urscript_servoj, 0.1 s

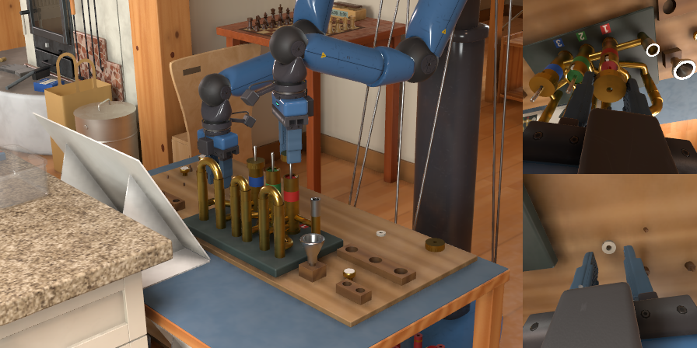R joints -5 13 73 0 -86 3, 508 -181 55, 0 0 -100, 4 -100 0, 35. L joints -12 22 89 0 -110 166, 549 114 213, 0 0 -100, 44 90 0, 39. Torso joints 750. Base. Camera 1667 1336 829, -60 -71 -37, -75 66 -3
servoj([-0.0835, 0.2197, 1.2806, -0.0029, -1.5016, 0.0437]) # right
rq_move(160) # right
servoj([-0.2122, 0.3782, 1.5465, 0.0010, -1.9226, 2.8942]) # left
rq_move(149) # left
set_torso([0.750])
set_base([0.000, 0.000, 0.0000])

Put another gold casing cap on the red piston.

servoj([-0.2134, 0.3726, 1.5395, 0.0009, -1.9083, 2.8950]) # left
rq_move(176) # left
set_base([0.000, 0.000, -0.0003])
